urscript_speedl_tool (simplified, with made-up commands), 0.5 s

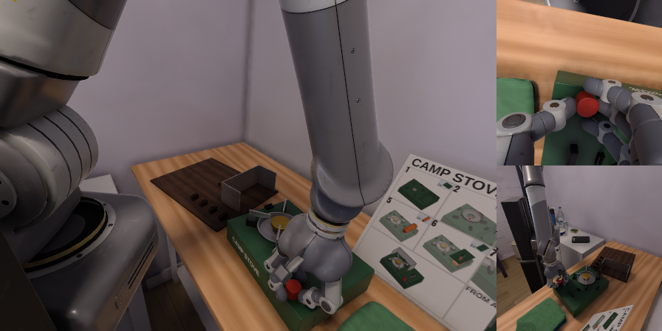R 119 416 299, -6 99 9, -65 -11 75, 23, tips 0 -15 171, 30 14 175, 0 32 179, -30 16 175. Base. Camera 508, 2 46 89, 100 -5 0

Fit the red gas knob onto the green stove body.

speedl(in_tool([-0.006, -0.003, -0.041, 0.00, -0.02, -0.01]), a=5)
rq_move(241)
set_thumb([0.000, 0.005, -0.003])
set_index([0.000, -0.002, 0.000])
set_middle([0.000, -0.006, -0.002])
set_ring([0.000, -0.003, -0.001])
set_base([0.000, 0.000, 0.000])
